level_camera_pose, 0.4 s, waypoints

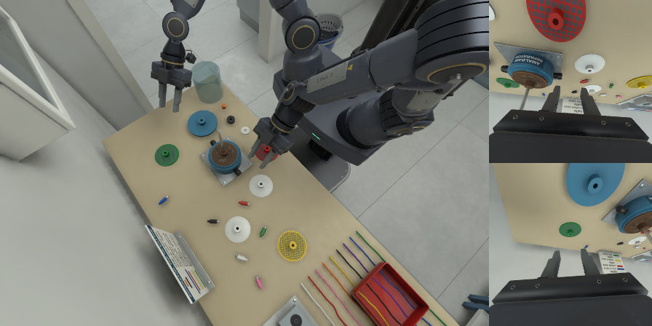R -257 594 456, -26 77 -59, 92 0 -40, 40. L 23 648 289, -47 77 -43, 68 1 -73, 40. Base. Camera 746, -3 92 39, 100 3 0
R436649364474577441592500460040 L506662322453577457568501427040 B500500500

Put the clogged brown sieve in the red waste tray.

L493654338447577464556500417040
